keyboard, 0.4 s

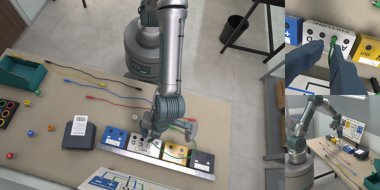R 66 701 141, -11 98 -14, 95 6 -30, 18. Base. Camera 830, 4 91 42, 100 -4 0

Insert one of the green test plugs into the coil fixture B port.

> d2 r44 w9 i12 q11 j4 z19
